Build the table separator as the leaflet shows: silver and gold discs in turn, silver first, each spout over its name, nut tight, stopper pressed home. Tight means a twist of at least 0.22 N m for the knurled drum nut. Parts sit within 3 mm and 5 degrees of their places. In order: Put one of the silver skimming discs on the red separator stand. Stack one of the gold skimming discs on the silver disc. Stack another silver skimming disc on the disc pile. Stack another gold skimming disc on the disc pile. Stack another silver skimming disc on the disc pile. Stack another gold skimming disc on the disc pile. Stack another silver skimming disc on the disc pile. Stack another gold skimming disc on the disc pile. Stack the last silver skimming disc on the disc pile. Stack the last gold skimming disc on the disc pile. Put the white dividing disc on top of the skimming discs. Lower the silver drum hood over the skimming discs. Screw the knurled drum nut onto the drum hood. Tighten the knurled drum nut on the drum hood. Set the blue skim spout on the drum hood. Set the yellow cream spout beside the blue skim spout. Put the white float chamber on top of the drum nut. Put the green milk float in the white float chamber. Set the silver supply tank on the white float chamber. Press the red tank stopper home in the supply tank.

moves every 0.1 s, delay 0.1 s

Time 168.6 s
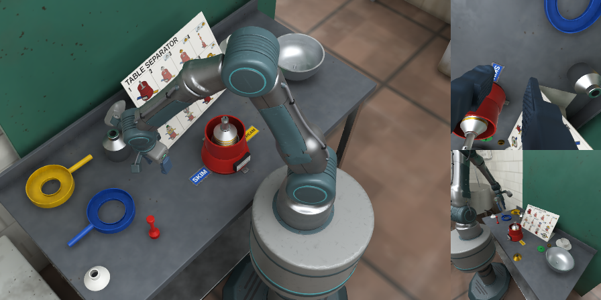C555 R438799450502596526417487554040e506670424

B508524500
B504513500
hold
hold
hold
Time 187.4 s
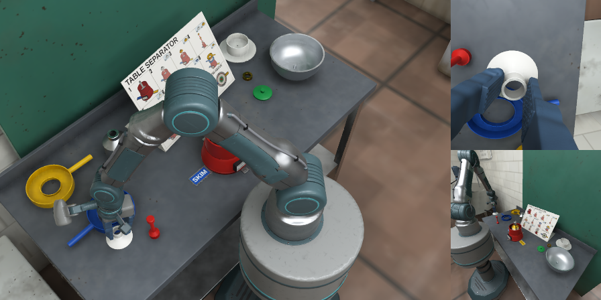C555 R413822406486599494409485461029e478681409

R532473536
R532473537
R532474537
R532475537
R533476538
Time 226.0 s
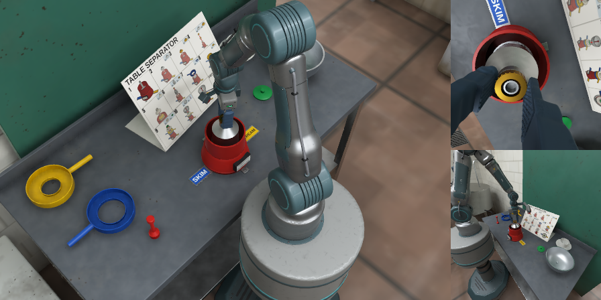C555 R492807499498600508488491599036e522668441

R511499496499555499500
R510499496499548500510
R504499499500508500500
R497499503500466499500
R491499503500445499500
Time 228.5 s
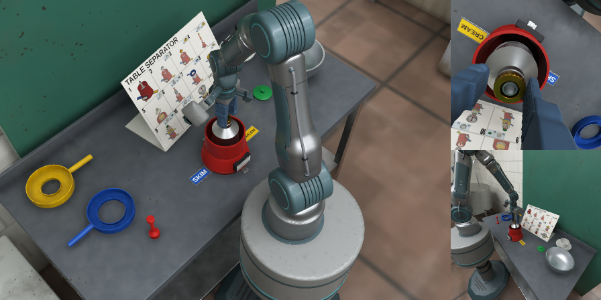C555 R490806489496600492443491418046e521668442

R495499508501557500500
R497499509501557501500
R499499510501557501500
R501499510500558501500
R503499509500553501490
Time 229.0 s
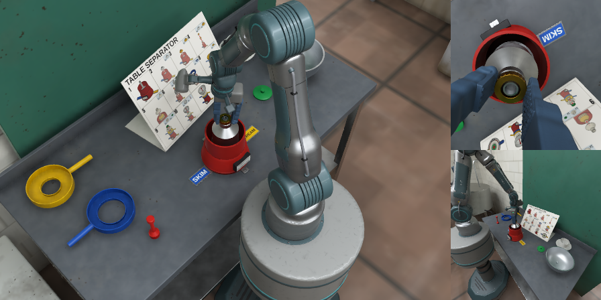C555 R488807494492600500401492511036e521668442

R503499506501533500500
R503499502501512500500
hold
hold
R502498500501499500500
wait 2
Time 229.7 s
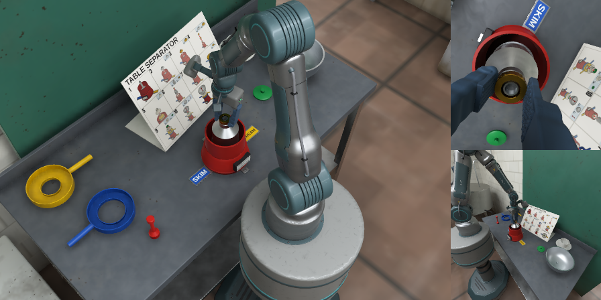C555 R488807496492600503414492550036e521668441

R503499501501507500500
R504499502501515500500
R504499503501518500500
R504499503501519500500
R505499502501519500500
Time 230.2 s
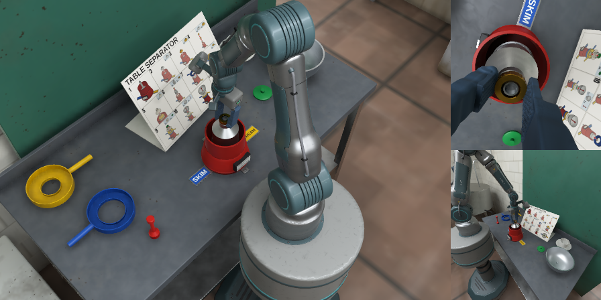C555 R489807497493600505427492568036e521668441

R505498502500518500500
R505498502500518500500
R505498502501519500500
R506498502501519500500
R506498501501519500500
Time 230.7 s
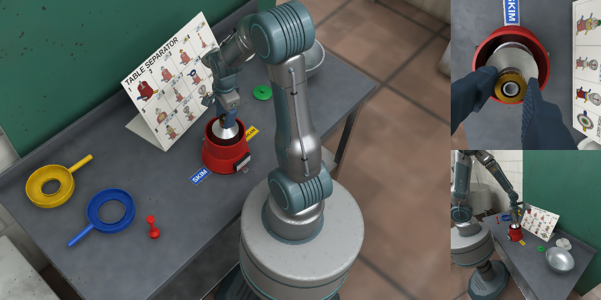C555 R490807498495600507456492589036e521668441

R506498501501518499500
R506498500501518499500
R506498500500519500500
R507498500500519500500
R507498500500518499500
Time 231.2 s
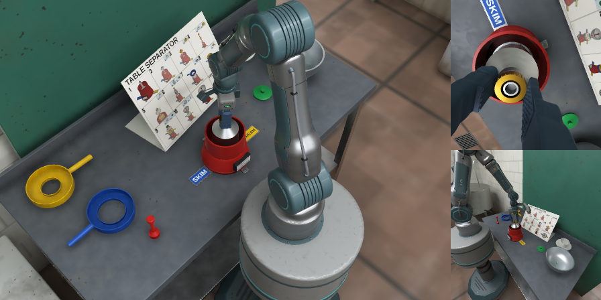C555 R492807498498600508491492599036e521668441

R507498499500518499500
R507498499500519499500
R507498498500519499500
R507498498500518499500
R507498498500518499500
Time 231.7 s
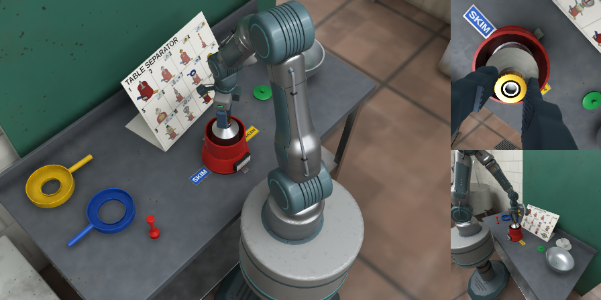C555 R493807498501600508526492596036e521668441

R507498497500518499500
R507498497500519499500
R506499497500520500500
R499499500500495500500
R497499501
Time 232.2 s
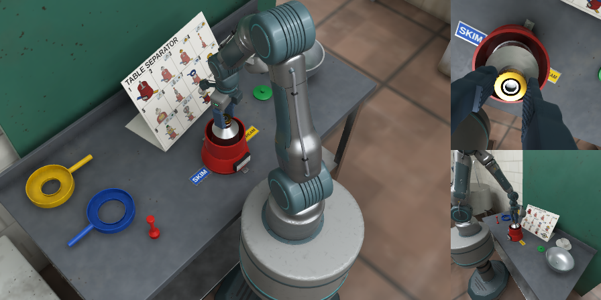C555 R495807498504600508555492583037e521668441

hold
hold
hold
R503499499501507500500
R505500498501514500500
R504500498500512500500
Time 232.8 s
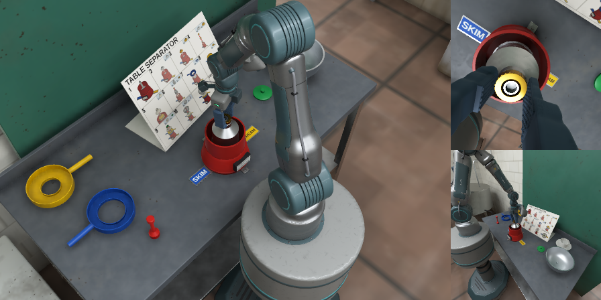C555 R495807498504600508547491588036e521668441

hold
hold
R501499499500500500500
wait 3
R501499499500500500510
hold
hold
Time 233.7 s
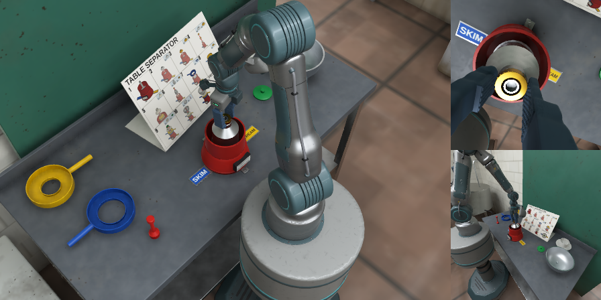C555 R495807498504600507555492583036e521668441

hold
hold
hold
R501486501501502500500
R499475501501502500471
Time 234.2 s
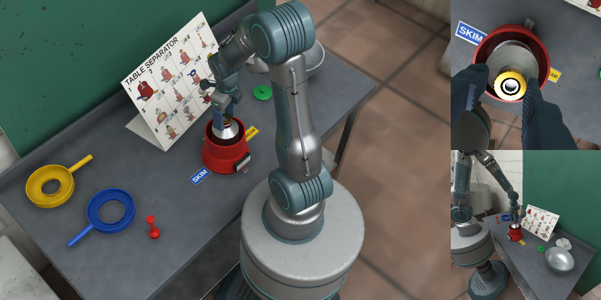C555 R496806498504600507555492583046e521668441

R483476493
R465485485500498500500
R453499480499493500500
R450510478498490501500
R451517477498489501500
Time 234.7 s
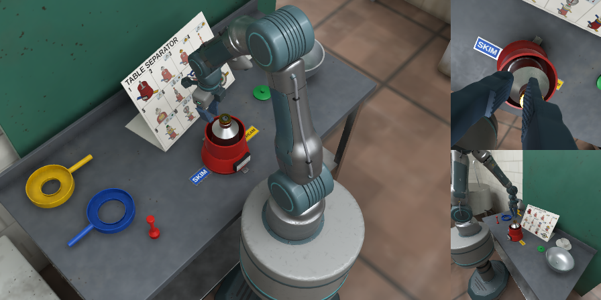C555 R480800492505600508551491585017e519667435

R452520477498489502500
R452522478498489502500
R453523478498490502500
R453524478499491501500
R454525479499492501500
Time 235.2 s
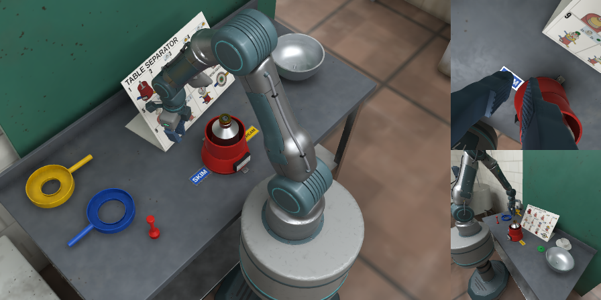C555 R455811481503600505534494594017e502673439

R454526479499492502500
R455526479498492502500
R455526479498491501500
R455527480498491501500
R455528480499491502500
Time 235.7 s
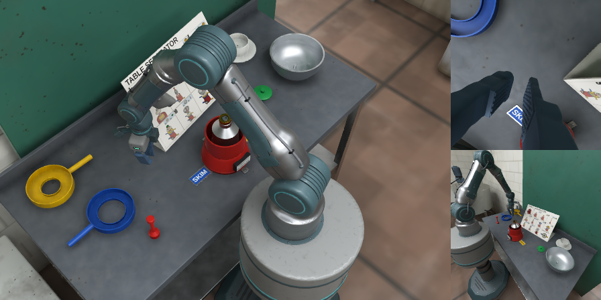C555 R430825471502600503519496598017e482684440

R456528480499491502500
R457528480499491501500
R459527482498492501500
R465523485499494501500
R474517489499496501500
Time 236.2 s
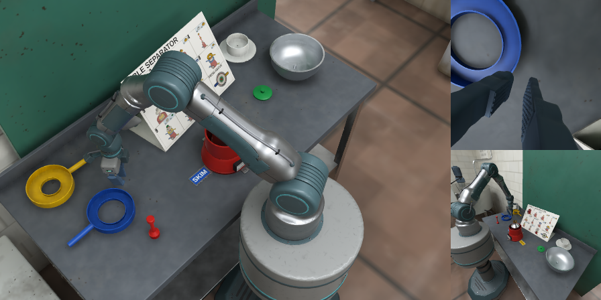C555 R406840461501600501504499600017e464701438

R487509493
hold
R500499501500499502500
R501499501500499501500
hold
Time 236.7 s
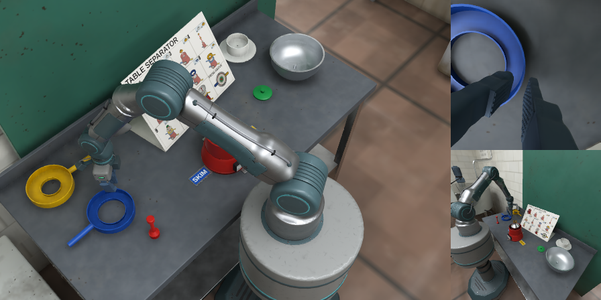C555 R401844459500600501501499600017e459706437

R501500500
R500509500
R500518500499499500500
R500522499
R500520499
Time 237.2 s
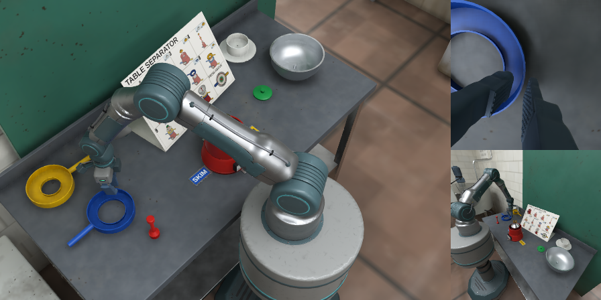C555 R401849459500600500500500600017e457710438

R501514498
R502508498
R501503499
R501501500
hold
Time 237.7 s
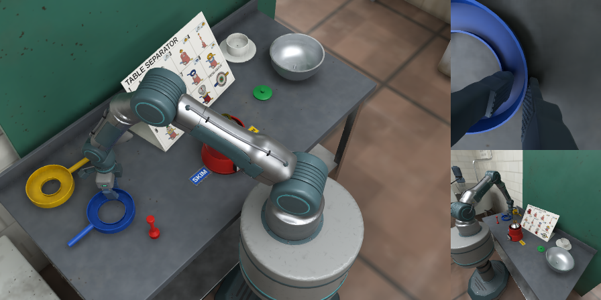C555 R401855458500600500500500600017e455714438

R501501500500499500483
hold
hold
hold
hold
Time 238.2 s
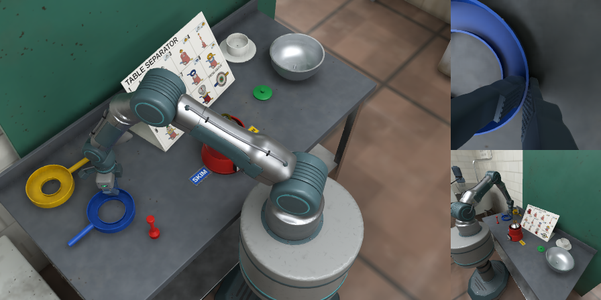C555 R401855458500600500499500600003e454715439

hold
hold
hold
R502498501
hold
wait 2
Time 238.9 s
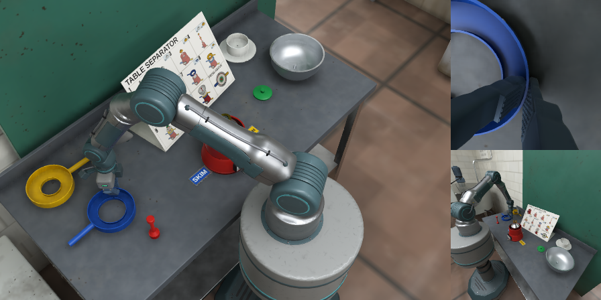C555 R401855458500600500499500600003e454714439

R501488500
R503477501
R514468507
R526465515
R533463520500501500500
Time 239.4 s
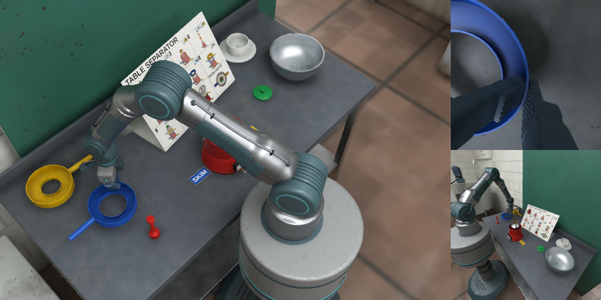C555 R405846460500600500499500600003e458708438

R535463521
R536463521
R537464521
R537465522
R537466522500500500500
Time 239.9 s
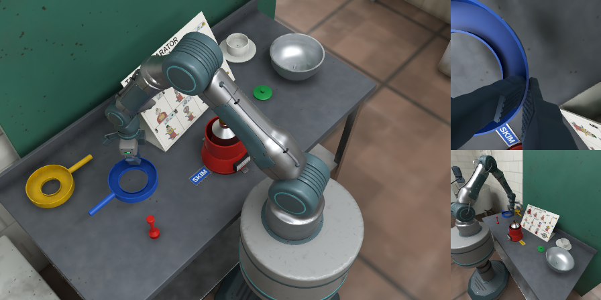C555 R423827471499600500500500600003e475690442

R538467522
R539467522
R539469523
R540471524
R541473525
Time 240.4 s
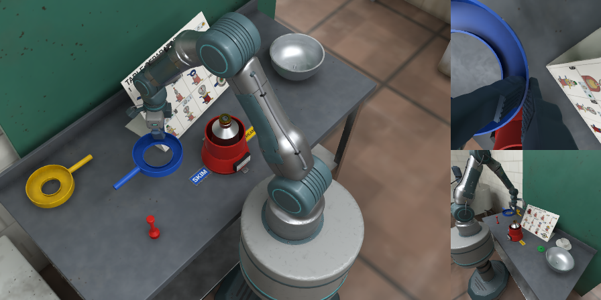C555 R444810483499600500499500600003e494678442

R543475525
R544479526
R545483526
R545486527
R546489528
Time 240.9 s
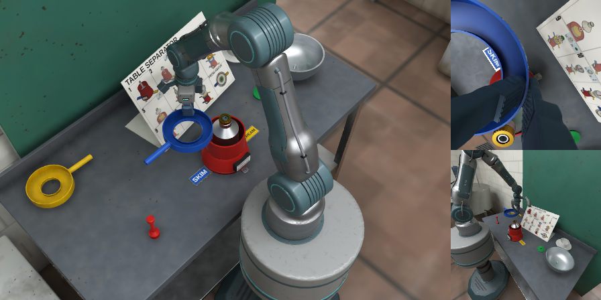C555 R467799497499600500499500600003e511671442

R547492528
R546496527
R540506523
R532517518
R519526511
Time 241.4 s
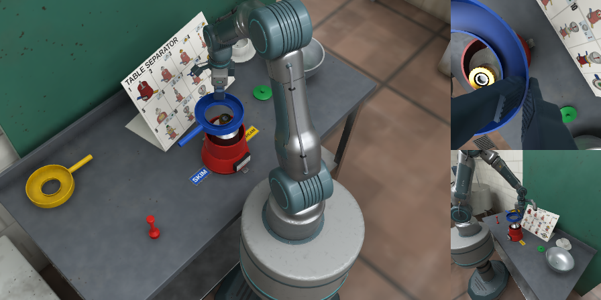C555 R490799511499600499499500600003e520670446

R507530504
R501530500
R500525498
R501514498
hold
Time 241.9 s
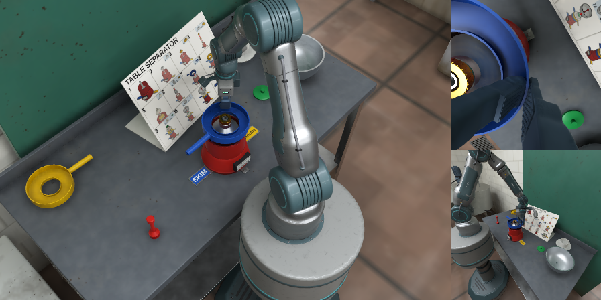C555 R493814513499600500499500600003e518676457

hold
hold
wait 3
R499499498
hold
hold
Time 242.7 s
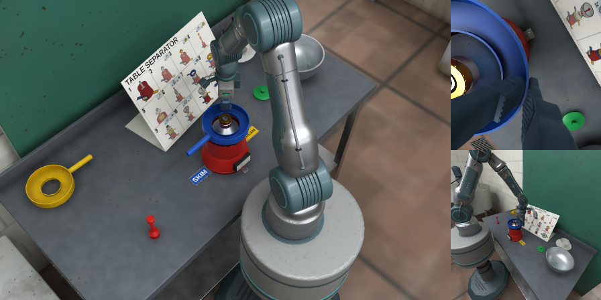C555 R493814513499600500499500600003e517676457

hold
R500502499500500499500
R499506499
R499508499
R500509499
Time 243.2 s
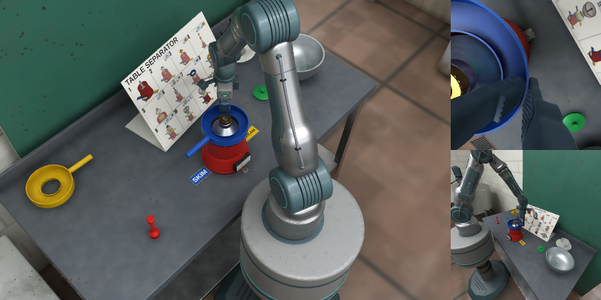C555 R492816513500600500499500600003e516677458

R501508499
R501507499
R500504498
R500501498500499500510
R500498499500499500505
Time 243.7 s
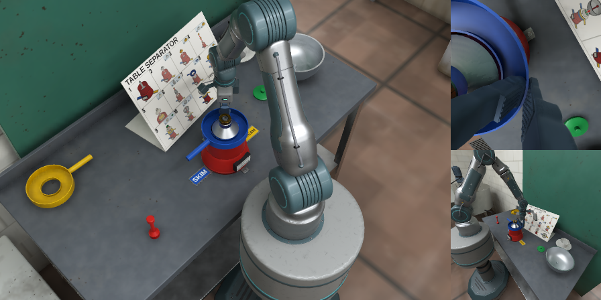C555 R492820513500600500499500600003e515679461

R501498499
hold
hold
hold
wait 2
R500486500
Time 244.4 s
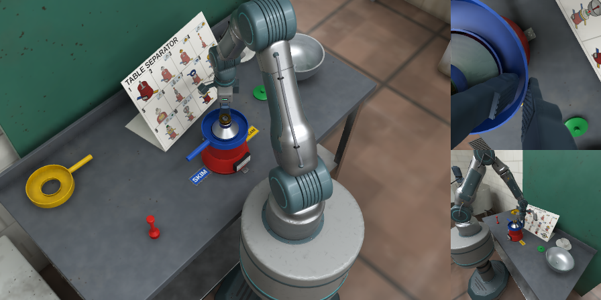C555 R492820513500600500499500600011e515679461

R500471502
R500457501
R496451499501498500507
R482460490500488500500
R466475481500476500500
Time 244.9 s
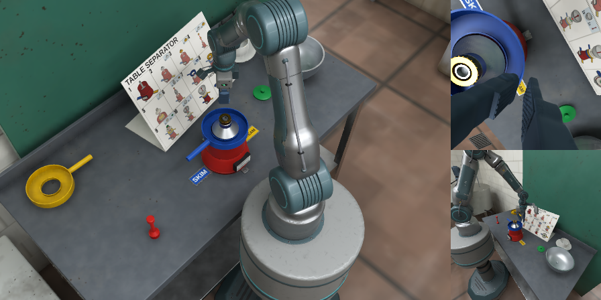C555 R491802513500600501495499600014e519673452

R455488476500468499500
R451494473500465500500
R451498472500465500500
R451501472500465501500
R450504472499464501500
